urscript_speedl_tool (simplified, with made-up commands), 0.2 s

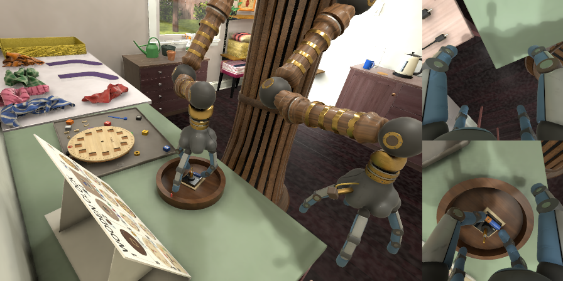R 2 553 658, 0 100 0, 86 0 -50, 48, tips 0 -34 179, 116 0 177, 1 33 179, -115 0 177. L 412 497 406, 0 100 0, -87 0 50, 195, tips 0 110 179, 110 0 179, 0 -110 179, -110 0 179. Base. Camera 603, 6 54 84, 99 -10 0

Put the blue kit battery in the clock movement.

right: speedl(in_tool([-0.001, 0.000, -0.017, 0.00, 0.00, 0.00]), a=5)
right: rq_move(188)
right: set_thumb([0.000, 0.000, 0.000])
right: set_index([0.057, 0.000, -0.032])
right: set_middle([0.001, 0.008, 0.000])
right: set_ring([-0.060, 0.000, -0.033])
left: speedl(in_tool([0.000, 0.000, 0.000, 0.00, 0.00, 0.00]), a=5)
left: rq_move(0)
left: set_thumb([0.000, 0.000, 0.000])
left: set_index([0.000, 0.000, 0.000])
left: set_middle([0.000, 0.000, 0.000])
left: set_ring([0.000, 0.000, 0.000])
set_base([0.000, 0.000, 0.00])
